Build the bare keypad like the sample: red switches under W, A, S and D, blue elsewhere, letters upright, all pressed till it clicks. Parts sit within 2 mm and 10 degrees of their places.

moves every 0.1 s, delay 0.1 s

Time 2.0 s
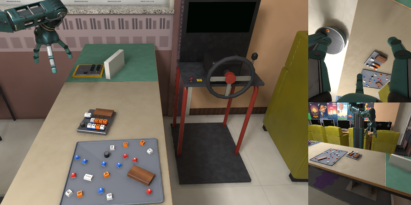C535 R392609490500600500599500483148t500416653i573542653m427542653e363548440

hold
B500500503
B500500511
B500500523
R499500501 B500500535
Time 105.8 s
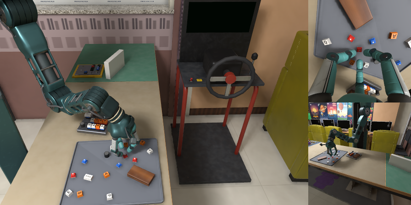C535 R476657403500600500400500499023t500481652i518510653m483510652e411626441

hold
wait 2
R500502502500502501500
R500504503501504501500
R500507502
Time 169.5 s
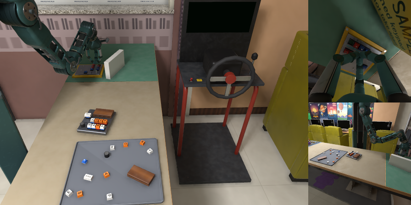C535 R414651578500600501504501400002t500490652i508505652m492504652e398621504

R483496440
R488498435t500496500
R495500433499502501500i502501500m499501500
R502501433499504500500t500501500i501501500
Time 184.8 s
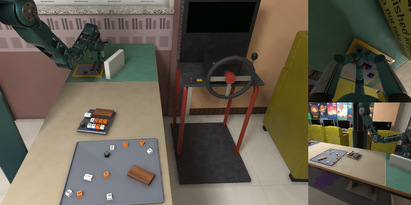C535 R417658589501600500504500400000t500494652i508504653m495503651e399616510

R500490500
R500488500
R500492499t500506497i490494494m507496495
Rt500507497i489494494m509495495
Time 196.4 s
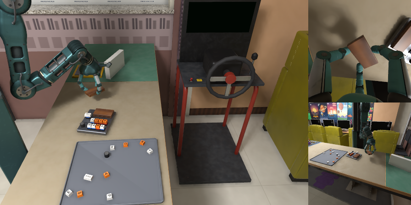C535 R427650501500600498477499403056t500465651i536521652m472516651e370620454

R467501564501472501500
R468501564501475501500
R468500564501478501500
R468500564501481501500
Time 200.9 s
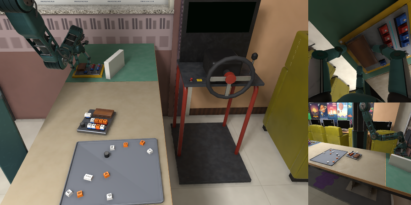C535 R388659581500600500551500414075t500454653i539523652m461523652e390612501

R500492500
R500496500
hold
hold
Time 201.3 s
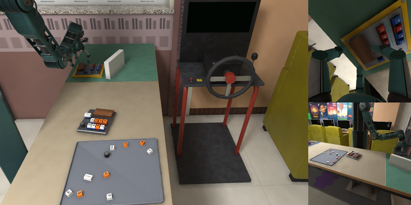C535 R388655581500600500551500414075t500454653i539523652m461523652e390611501

hold
R506500500t500505500i496498500m504498500
R511500499
R510500499t500505500i496498500m504498500
Rt500505500i496498500m504498500
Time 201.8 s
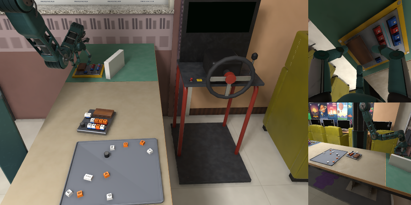C535 R391655580500600500551500414068t500458653i537521652m463521652e391611501

R501501500t500505500i496498500m504498500
Rt500505500i496498500m504498500
Rt500505500i496498500m504498500
Rt500505500i496498500m504498500
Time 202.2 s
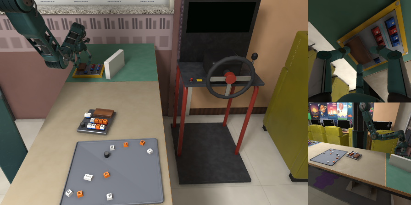C535 R392656580500600500551500414057t500464653i532519652m467519652e391611501

Rt500505500i496498500m504498500
Rt500505500i496498500m504498500
Rt500505500i496498500m504498500
Rt500505500i496498500m504498500
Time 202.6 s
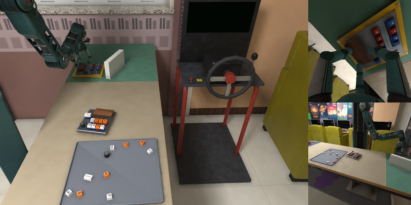C535 R392656580500600500551500414046t500471653i528516652m472516652e391611501

Rt500505500i496498500m504498500
Rt500505500i496498500m504498500
Rt500505500i496498500m504498500
R500501500t500505500i496498500m504498500
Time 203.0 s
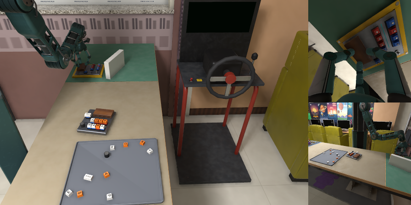C535 R392656580500600500551500414035t500477653i524514652m476514652e391611501

Rt500505500i496498500m504498500
Rt500505500i496498500m504498500
Rt500505500i496498500m504498500
Rt500505500i496498500m504498500
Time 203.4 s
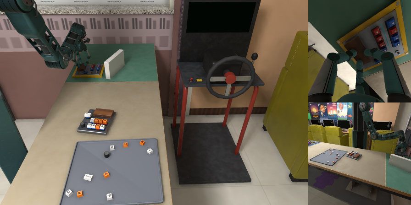C535 R392656580500600500551500414025t500483653i519511652m481511652e391611501

Rt500505500i496498500m504498500
Rt500505500i496498500m504498500
Rt500505500i496498500m504498500
Rt500505500i496498500m504498500
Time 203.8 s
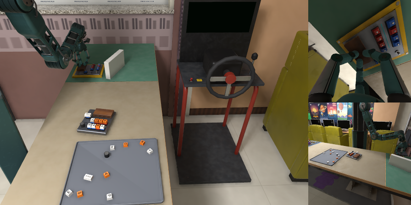C535 R392656580500600500551500414014t500489653i515509652m485509652e391611501

Rt500505500i496498500m504497500
R500501500t500504500i496498500m504497500
R500504500i496498500m505497500
R500507500i496497500m505497500
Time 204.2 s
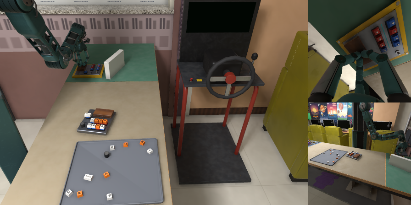C535 R392656580500600500551500414004t500495653i511506653m489506653e391611501

R500510500i495497500m505497500
R500514500i495497500m505497500
R500516500i496498499m504498499
Rt500513492i484491489m516491489
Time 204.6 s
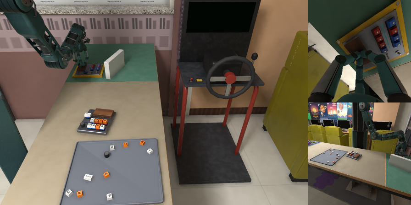C535 R392656580500600501551501414001t500494653i509505654m491505654e391611501

Rt500524484i471483476m529483476
R499513500t500531477i463479465m537479465
R500505499t500529478
R500496499i465480467m535480467
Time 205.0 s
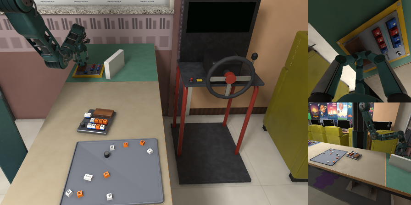C535 R392657581500600501551501414000t500496652i507504651m494504651e391611501

R500492499
R500489500
R500492499
hold
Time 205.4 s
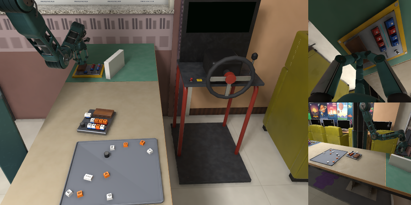C535 R392654581500600500551500414000t500496652i506504651m494504651e391611502

hold
hold
Rt500525483i471483475m529483475
Rt500518488i478487483m522487483
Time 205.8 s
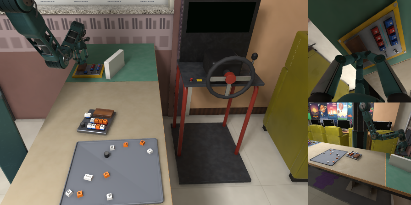C535 R392654581500600500551500414000t500496652i506504651m494504651e391611502

R503497494500501500500t500515489i481489485m519489485
R508492483500502500500t500502495i494497493m506497493
R514490469500503500500t500487499i509505500m491505500
R520491456500504501500t500481501i515508502m485509502
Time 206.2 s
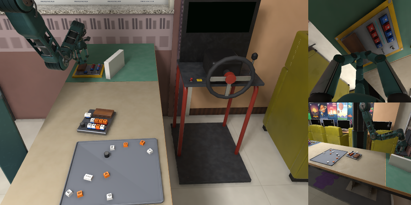C535 R394652576500600500550500413000t500494650i507504650m493504650e391612500

R524494446500505500500
R526497441499506500500t500492501i508505502m492505502
R526500438499507500500
R526501437499508500500t500501500
